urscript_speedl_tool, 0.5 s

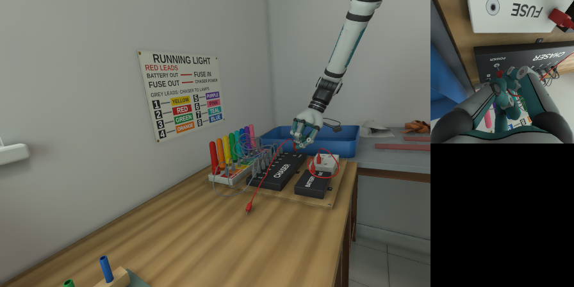R 287 245 775, -53 85 -4, -84 -53 -8, 24, tips 0 31 92, 11 -1 143, 10 -6 122, 8 -15 110, -11 -1 143. Base. Camera 319, -3 24 97, 99 13 0

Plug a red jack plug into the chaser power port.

speedl(in_tool([0.000, -0.003, 0.003, 0.00, 0.00, 0.00]), a=5)
rq_move(216)
set_thumb([0.000, 0.000, 0.000])
set_index([0.000, 0.000, 0.000])
set_middle([0.000, 0.000, 0.000])
set_ring([0.000, 0.000, 0.000])
set_little([0.000, 0.000, 0.000])
set_base([0.000, 0.000, 0.000])
